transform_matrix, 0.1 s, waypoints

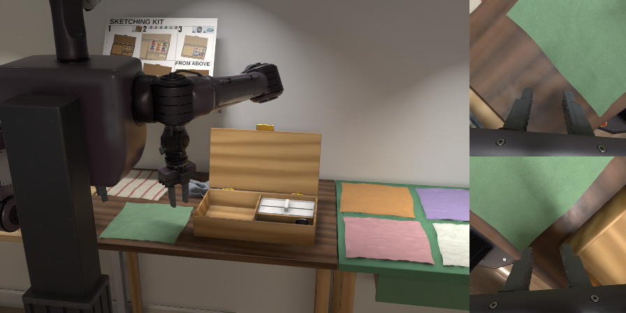R 357 -137 118, 6 1 -100, 75 -66 4, 34. L 393 136 102, 18 -3 -98, -73 -67 -11, 36. Base. Camera -1003 -557 814, 92 16 -36, 17 -99 -1
right matrix: 0.659 0.750 0.057 0.357 0.750 -0.661 0.009 -0.137 0.044 0.037 -0.998 0.118; gripper: 0.034
left matrix: 0.655 -0.734 0.181 0.393 -0.741 -0.670 -0.034 0.136 0.147 -0.112 -0.983 0.102; gripper: 0.036
base: 0.000 0.000 0.000

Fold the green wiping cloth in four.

right matrix: 0.495 0.867 0.048 0.376 0.868 -0.496 0.006 -0.127 0.029 0.039 -0.999 0.109
left matrix: 0.499 -0.856 0.134 0.396 -0.862 -0.506 -0.020 0.117 0.085 -0.105 -0.991 0.087
